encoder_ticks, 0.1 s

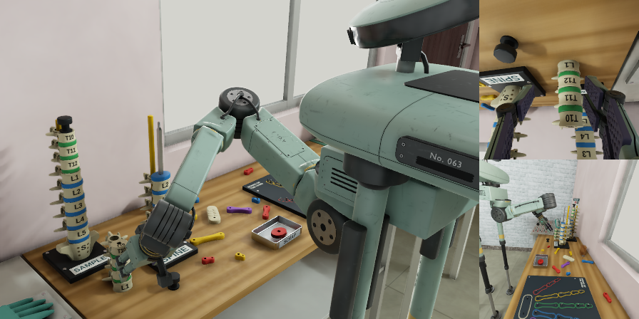R joints 9 111 -96 136 -109 100 -46, 560 262 97, 64 -9 -76, 13 99 -1, 65. Torso joints 611. Base. Camera -213 674 720, 68 -62 -39, -66 -75 3
2152,3306,958,3596,813,3184,1525,65,611,0,0,2048

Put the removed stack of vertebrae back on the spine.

2107,3283,890,3570,768,3160,1552,65,611,0,0,2048
